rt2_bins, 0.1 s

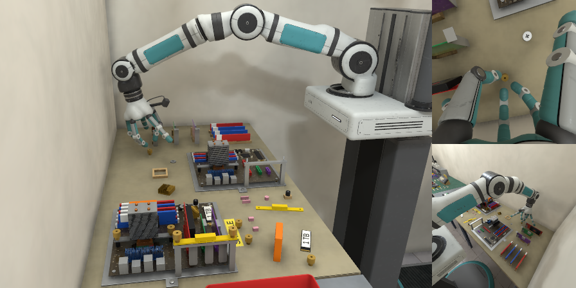R 704 -136 854, -24 3 -97, 91 34 -22, 27, tips 0 -21 146, 112 -37 130, 13 18 147, -13 18 147, -110 -36 131. Base. Camera 706 1086 1332, -18 -91 -38, -98 18 1

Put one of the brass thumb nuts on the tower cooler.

0 128 128 126 128 127 129 212 128 128 128 128 128 128 128 128 128 128 128 128 128 128 128 128 128 128
